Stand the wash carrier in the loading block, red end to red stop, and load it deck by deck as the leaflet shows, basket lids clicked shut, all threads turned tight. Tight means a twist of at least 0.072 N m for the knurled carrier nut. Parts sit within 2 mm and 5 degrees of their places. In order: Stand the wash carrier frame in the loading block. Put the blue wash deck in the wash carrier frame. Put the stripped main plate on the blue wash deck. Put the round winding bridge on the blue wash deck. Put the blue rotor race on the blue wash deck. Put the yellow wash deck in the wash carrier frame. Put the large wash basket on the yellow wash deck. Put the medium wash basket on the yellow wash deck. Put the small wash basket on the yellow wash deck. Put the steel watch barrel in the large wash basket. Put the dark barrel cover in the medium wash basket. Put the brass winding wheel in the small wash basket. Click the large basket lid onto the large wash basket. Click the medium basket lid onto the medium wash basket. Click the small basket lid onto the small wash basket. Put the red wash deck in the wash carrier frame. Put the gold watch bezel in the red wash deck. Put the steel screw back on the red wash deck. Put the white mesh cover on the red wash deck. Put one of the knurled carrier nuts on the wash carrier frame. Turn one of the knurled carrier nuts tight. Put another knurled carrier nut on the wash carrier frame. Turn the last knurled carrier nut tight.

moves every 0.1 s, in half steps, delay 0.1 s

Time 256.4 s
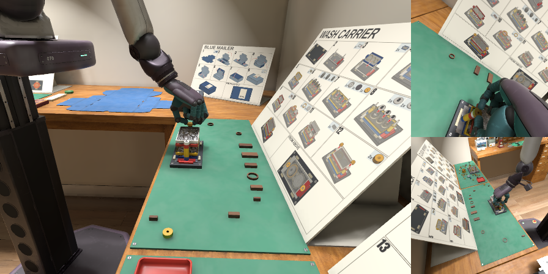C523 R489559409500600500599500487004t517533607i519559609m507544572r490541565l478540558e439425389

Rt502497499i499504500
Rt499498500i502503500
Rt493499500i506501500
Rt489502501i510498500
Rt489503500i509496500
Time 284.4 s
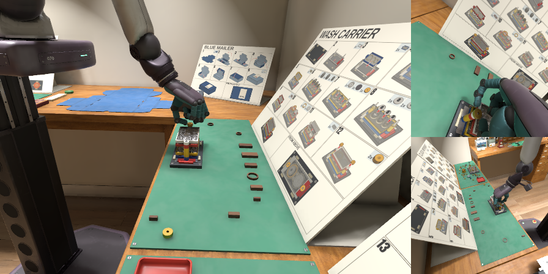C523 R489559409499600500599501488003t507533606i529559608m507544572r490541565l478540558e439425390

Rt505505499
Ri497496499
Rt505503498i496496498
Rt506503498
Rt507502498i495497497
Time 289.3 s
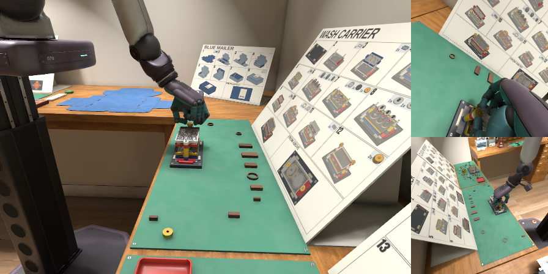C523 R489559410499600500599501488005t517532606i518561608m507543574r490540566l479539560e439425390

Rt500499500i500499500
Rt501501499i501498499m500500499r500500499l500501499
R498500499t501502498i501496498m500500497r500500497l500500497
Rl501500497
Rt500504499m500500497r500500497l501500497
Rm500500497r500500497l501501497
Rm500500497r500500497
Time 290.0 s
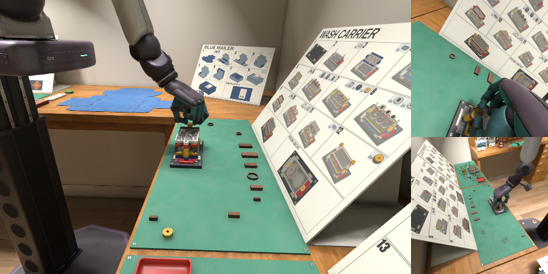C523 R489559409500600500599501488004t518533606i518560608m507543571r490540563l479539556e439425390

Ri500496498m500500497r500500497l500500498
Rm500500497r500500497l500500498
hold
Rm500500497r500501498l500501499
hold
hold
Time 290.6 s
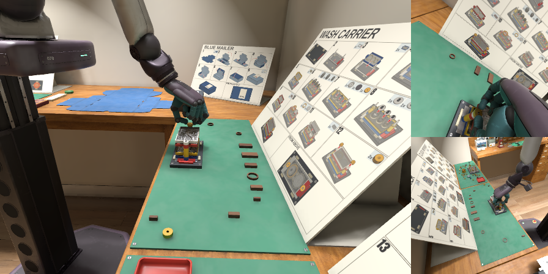C523 R489559410499600500599501488004t517533606i518560608m507544565r491540559l479540553e439425390

Rm500501499r499501499l500501499
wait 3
Rt500502499i500499499m500500501r500500501l500500501
Rt500498500i500504500m500500502r500499502l500499502
Rt499498500i501505500m500500503r500499503
Rt496498500i505504500m500500503l501499502
Rt491500500i508500500m500500503r500500502l501500502
Rt490502500i510496500r500500502
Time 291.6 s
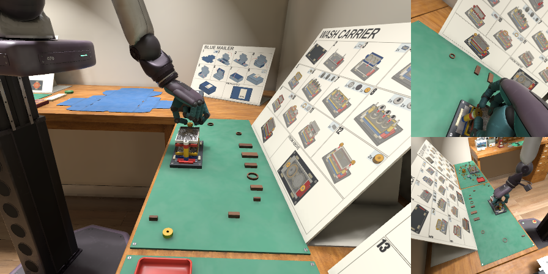C523 R489560409499600500599501488008t516531606i520564608m507544567r490540560l478540554e439425390

Rt492503500i506495500m500500502r500500502
Rt498504500i502494500l500500501
Rt503506499i497493499r500500501l500500501
Rt505507499i495493498m500500501r500500501
Rt505505499
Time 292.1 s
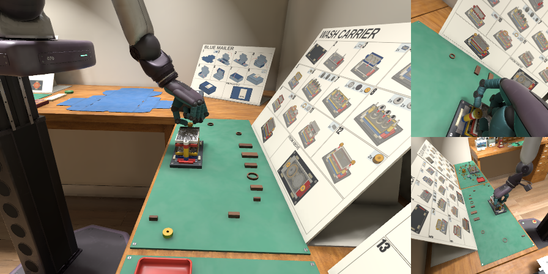C523 R489559409499600500599501488000t507535606i528557608m507544569r490540563l479540556e439425390

Ri497496498r500500501
Rt506503498i497496497l501500501
Ri496497497
Rt508502498i496497498m500500501
Rt508503498i496497498
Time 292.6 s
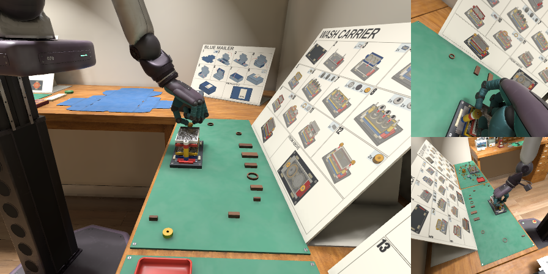C523 R490559409500600500599500488000t509536607i524557608m507544570r490540564l479540557e439425390

Rt509503498i496497498
Rt508504498
Rt507504498
Rt503497500i499503501
Rt503496500i499507501
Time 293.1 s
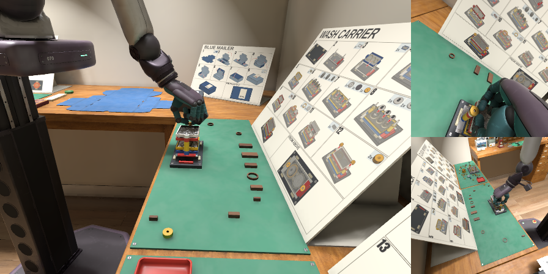C523 R489559409499600500599501488000t517536606i519557607m507544571r490540564l479540557e439425389

Rt502495500i499508501
Rt498497500i502505500
Rt492499500i506501500
Rt488501500i510497500
Rt489502500i509496500
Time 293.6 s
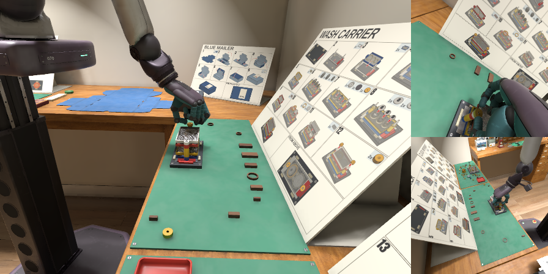C523 R489559410499600500599501488008t516531606i520564607m507544571r490540564l479540557e439425390

Rt495504501i505495500
Rt501506500i499494499
Rt505507499i496492498
Rt506505499i496494498
Ri497496499
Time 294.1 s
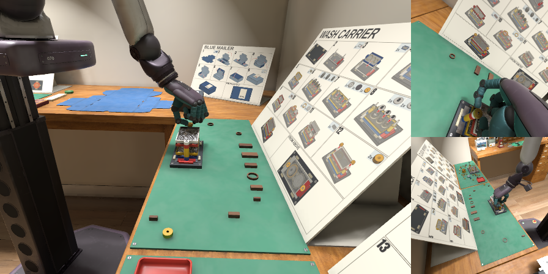C523 R489559409500600500599501488000t508536606i527557607m507544571r490540564l479540557e439425390

Ri496497498
Rt506503498i496497498
Rt507502498i496497498
Rt508502498i496497498
Rt509503498i496497498
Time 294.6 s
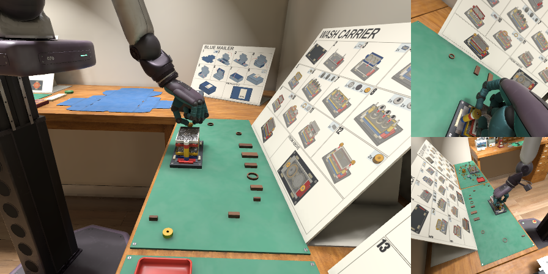C523 R490559409500600500599500488000t509536607i524557608m507544571r490540564l479540557e439425389

hold
Rt507504498i498497499
Rt504498500i499502501
Rt503496500i499506501
Rt502495500i498508501
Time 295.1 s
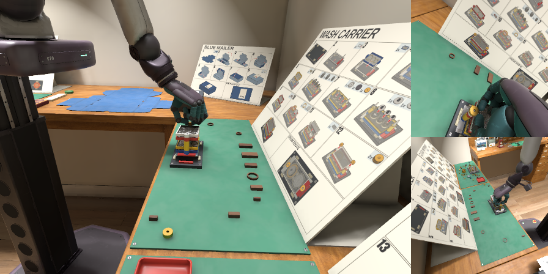C523 R489559409499600500599501488000t517536606i519557607m507544571r490540564l479540557e439425389

Rt500496500i500506500
Rt495499500i505502500
Rt490501501i509498500
Rt488502501i510496500
Rt492503500i506495500
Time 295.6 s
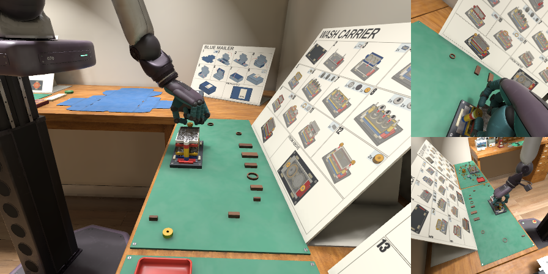C523 R489559410499600500599501488008t514531606i523564608m507544571r490540564l479540557e439425390

Rt498505499i501494499
Rt504507498i497493498
Rt505507499i496493498
Rt505504500
Rt505503499i497496498
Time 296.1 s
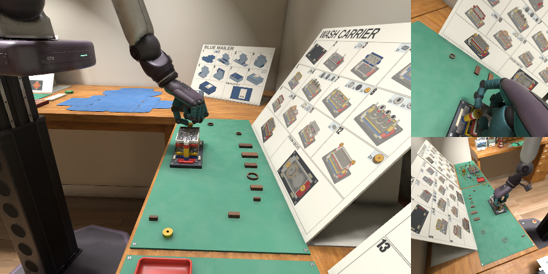C523 R489559409500600500599500488000t508536606i527557607m507544571r490540564l479540557e439425390

Rt506503499i496497498
Rt506502498i495497497
Rt507502498i495497498
Rt508503498i496497498
Rt509503498i497497498
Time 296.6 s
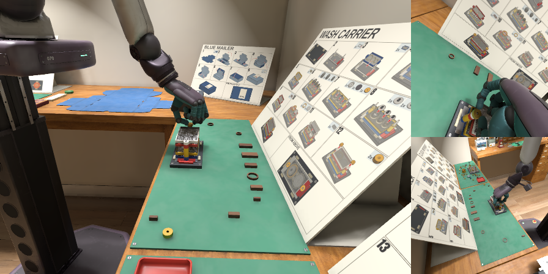C523 R490559409500600500599500487001t510535606i523558608m507544571r490540564l479540557e439425389

hold
Rt507504498i499497499
Rt503497500i499504501
Rt502496500i498508501
Rt501495501
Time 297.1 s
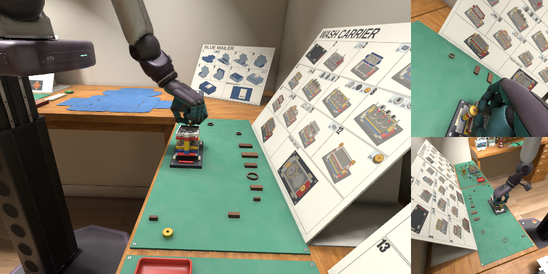C523 R489559409500600500599501488000t517535605i519557607m507544571r490540564l479540557e439425389

Rt497497501i502504500
Rt492499501i508500500
Rt489502500i511497500
Rt491503500i509495500
Rt496504499i503494499
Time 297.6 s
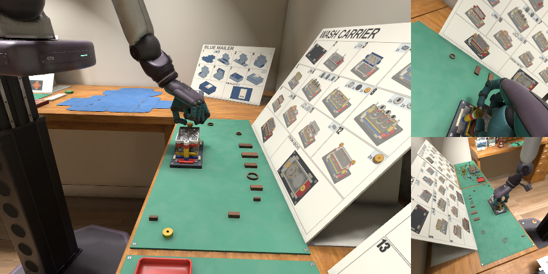C523 R489559410499600500599501488007t511531606i525563608m507544571r490540564l479540557e439425390

Rt501506499i498493499
Rt504507499i495493498
Rt505505500
Rt505504499
Rt506503499i497496498
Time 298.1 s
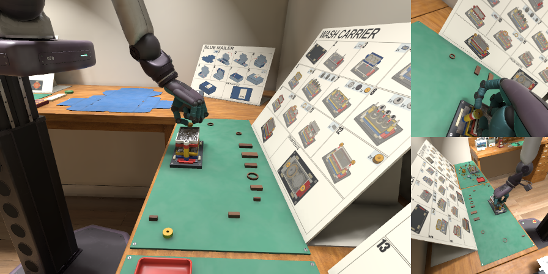C523 R489559410500600500599500488000t507536606i526557608m507544571r490540564l479540557e439425390

Rt506503498i496497498
Rt507503498i495497498
Rt508503498
Rt509503498i496497498
hold
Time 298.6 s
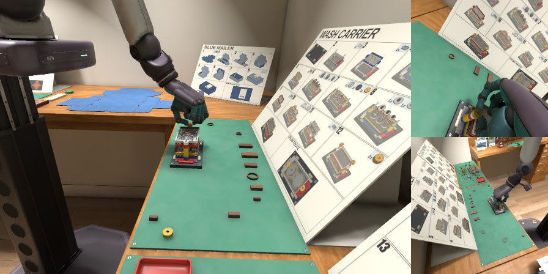C523 R490559409500600500599500488001t510535607i522558608m507544571r490540564l479540557e439425389

Rt508504497
Rt505498500i499502501
Rt503496500i499506501
Ri499508501
Rt499497500i501505500
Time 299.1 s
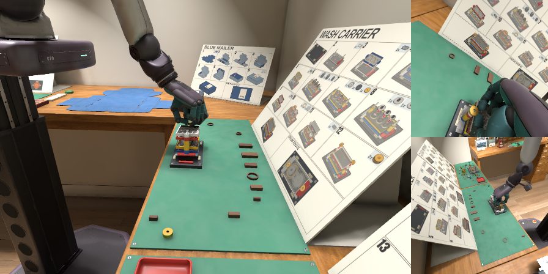C523 R489559409499600500599501488003t518533606i519559608m507544571r490540564l479540557e439425389

Rt493499500i505501500
Rt489501500i509498500
Rt489502501i510496500
Rt494503500i506495499
Rt499505500i500494499
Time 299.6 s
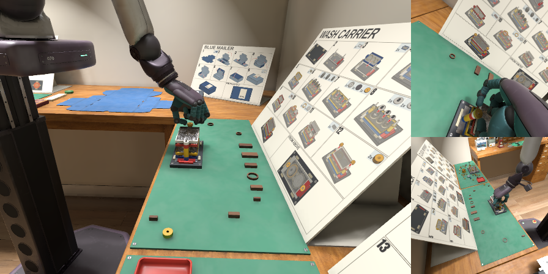C523 R489559410499600500599501488006t509532606i527562608m507544571r490540564l479540557e439425390

Rt504507498i496493498
Rt505507498i496493498
Rt505504499i497496499
hold
Rt506503498i496497498
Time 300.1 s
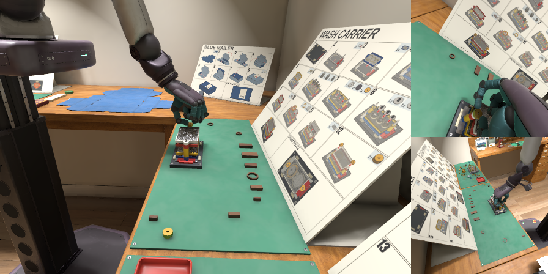C523 R489559409500600500599500488000t508536606i527556608m507544571r490540564l479540557e439425390

Rt507503498i496497498
Rt508503498i495497498
Rt508503498i495497498
Rt509503498i496497498
hold
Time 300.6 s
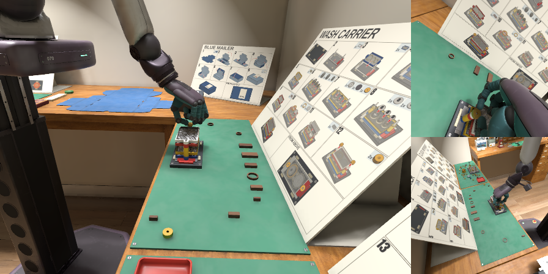C523 R490559409500600500599500488001t511535607i521558608m507544571r490540564l479540557e439425389

Rt506504498
Rt503497500i499505501
Rt502495500i499508501
Rt500495500
Rt496497500i503504500
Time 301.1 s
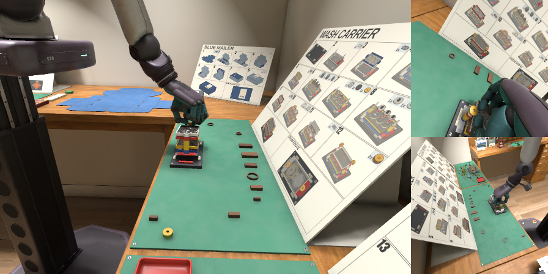C523 R489559409499600500599501488004t518533606i518560607m507544571r490540564l479540557e439425389

Rt491500500i508499500
Rt489502501i511496500
Rt492503501i508495500
Rt497504500i502495499
Rt502506499i497494499
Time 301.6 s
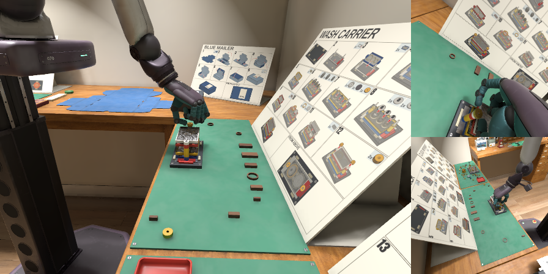C523 R489559410499600500599501488005t507532606i528561608m507544571r490540564l479540557e439425390

Rt504508498i495493498
Rt505505499
Ri497496499
Rt506503498
Rt506503498i496497498
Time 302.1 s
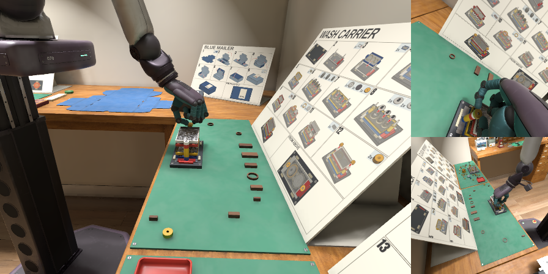C523 R489559410500600500599500488000t508536607i526557608m507544571r490540564l479540557e439425390

Rt508503498i496497498
Rt508503498i495497498
Rt509503498i496497498
Rt508504498
Rt507504498
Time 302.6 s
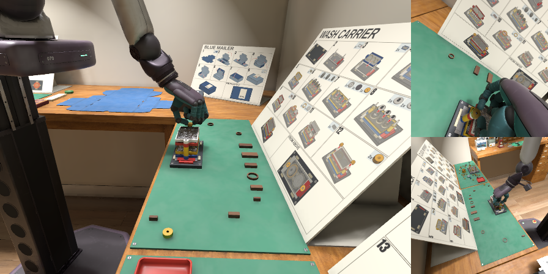C523 R490559409500600500599500488001t513535607i520558608m507544571r490540564l479540557e439425389

Rt503498500i499504501
Rt503496500i499507501
Rt502495500i499508501
Rt499497500i502505500
Rt492499500i506501500
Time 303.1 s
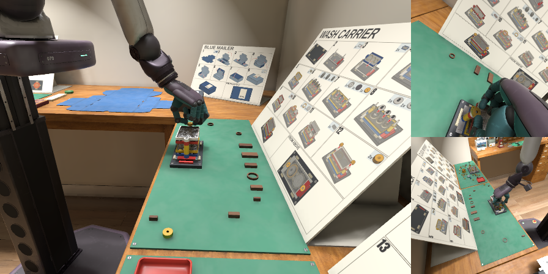C523 R489559409499600500599501488006t519532606i518562608m507544571r490540564l479540557e439425389

Rt488501501i510497500
Rt489502501i509496500
Rt495504500i505495499
Rt501506499i499494499
Rt505507498i496492498
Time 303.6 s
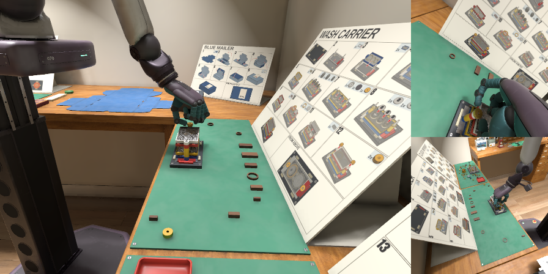C523 R489559410499600500599501488004t506533607i529560608m507544571r490540564l479540557e439425390

Rt505505499
Ri497496499
Rt505503499i496497498
Rt506503498
Rt507502498i496497498
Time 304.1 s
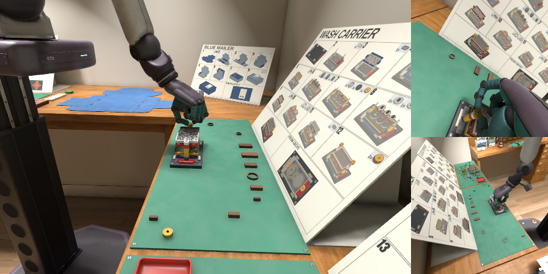C523 R490559409500600500599500488000t508536606i526557608m507544571r490540564l479540557e439425390

Rt508503498i496497498
Rt509503498i496497498
Ri496497498
Rt508504498
Rt504498500i498502501
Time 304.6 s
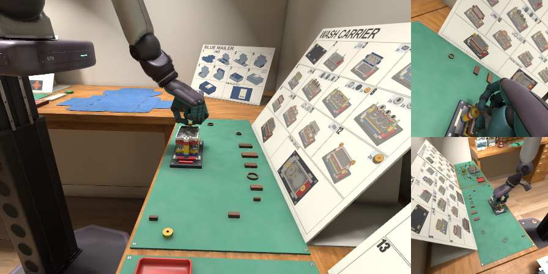C523 R490559409500600500599500488001t514535606i520558607m507544571r490540564l479540557e439425389

Rt502496500i499506501
Rt502495500i499508501
Rt500497500i500506500
Rt495499500i505502500
Rt490501500i509498500
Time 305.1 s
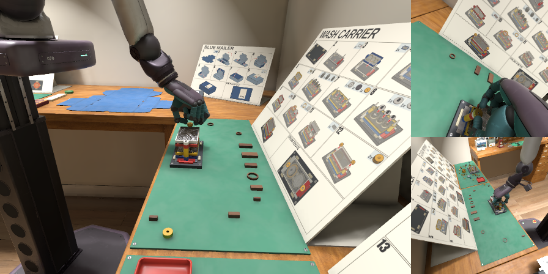C523 R489559410499600500599501488008t519531606i518564608m507544571r490540564l479540557e439425390

Rt488502500i510496500
Rt492503501i506495500
Rt498504500i501494499
Rt504506499i497493498
Rt505507498i496493498
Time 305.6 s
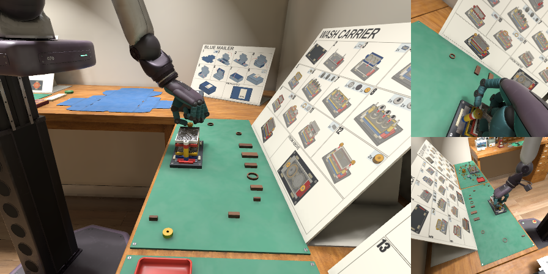C523 R489559409499600500599501488003t506534606i528559608m507544571r490540564l479540557e439425390

Rt505504499i497496499
Ri497496499
Rt506503498i496497498
Rt507503498i496497498
Rt508503498i496497498
